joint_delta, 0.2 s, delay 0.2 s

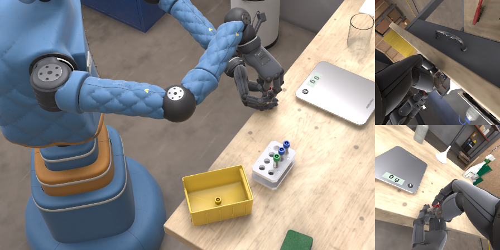R joints 96 28 -83 81 51 -108 104, 644 -236 81, 2 -1 -100, 53 -85 2, 6, tips 18 37 122, 24 58 124, 6 60 125, -14 43 56. L joints 82 -8 -97 52 -3 3 -22, 659 -240 29, 87 -49 -3, 47 82 33, 0, tips 26 -49 119, 25 -59 122, 6 -31 78, -13 -47 116. Torso joints 304. Camera 314 -1375 1409, 5 62 -78, 98 -17 -7

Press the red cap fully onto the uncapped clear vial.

R515472464456541480576494t504525489i499485494m500480490r500500500 L502491496479504505505501t501485491i499511496m500496510r501509494 T501
